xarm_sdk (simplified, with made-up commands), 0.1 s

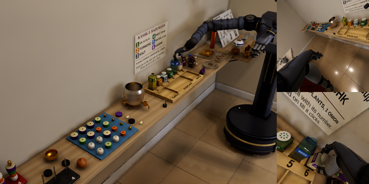R 520 -584 113, -10 -1 -99, 0 -100 1, 44, tips 15 17 124, 23 76 125, 6 76 125, -10 43 56, -22 41 51. L 546 15 367, 0 0 -100, -93 37 0, 96, tips 15 12 123, 21 -106 124, 4 -106 125, -13 -107 122, -28 -104 102. Base. Camera 2464 506 1192, -67 -52 -53, -62 79 1
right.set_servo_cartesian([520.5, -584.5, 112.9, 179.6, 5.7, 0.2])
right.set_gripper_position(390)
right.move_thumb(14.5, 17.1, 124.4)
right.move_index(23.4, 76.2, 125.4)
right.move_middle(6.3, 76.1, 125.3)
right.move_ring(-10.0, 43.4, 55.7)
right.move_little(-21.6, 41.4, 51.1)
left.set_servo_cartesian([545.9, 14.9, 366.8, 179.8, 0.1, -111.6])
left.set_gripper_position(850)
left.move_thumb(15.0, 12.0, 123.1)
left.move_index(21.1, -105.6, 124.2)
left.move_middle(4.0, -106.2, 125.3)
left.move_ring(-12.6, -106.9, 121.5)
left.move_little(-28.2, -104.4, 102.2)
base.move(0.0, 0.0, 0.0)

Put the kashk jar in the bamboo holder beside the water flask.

right.set_servo_cartesian([520.7, -584.7, 108.6, 179.6, 5.6, 0.2])
right.set_gripper_position(258)
right.move_thumb(17.1, 48.5, 116.1)
right.move_index(21.7, 60.0, 122.3)
right.move_middle(5.4, 60.0, 120.9)
right.move_ring(-10.1, 43.7, 55.4)
right.move_little(-21.2, 41.3, 51.1)
left.set_servo_cartesian([545.5, 15.2, 367.0, 179.8, 0.1, -111.5])
base.move(-0.2, 0.0, 0.0)
